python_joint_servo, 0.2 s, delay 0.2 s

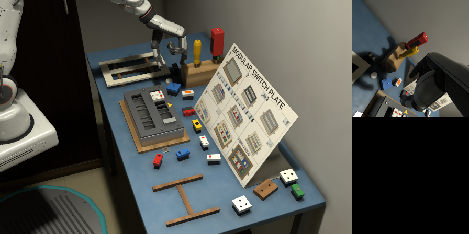R joints 0 19 103 -59 45 37, 674 -103 161, -15 -30 -94, 93 -36 -3, 39, tips 21 25 177, 22 108 178, 9 62 105, -14 57 94, -30 56 85. Torso joints 496. Base. Camera -160 -1231 1155, 45 59 -67, 79 -61 -1
arm.servo_j([-0.006, 0.337, 1.801, -1.038, 0.778, 0.638])
arm.gripper.move(0.039)
arm.move_thumb(0.021, 0.025, 0.177)
arm.move_index(0.022, 0.108, 0.178)
arm.move_middle(0.009, 0.062, 0.105)
arm.move_ring(-0.014, 0.057, 0.094)
arm.move_little(-0.030, 0.056, 0.085)
torso.move(0.496)
base.move(0.000, 0.000, 0.000)

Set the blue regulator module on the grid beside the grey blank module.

arm.servo_j([-0.111, 0.664, 1.503, -1.263, 1.317, 1.016])
arm.move_ring(-0.014, 0.057, 0.093)
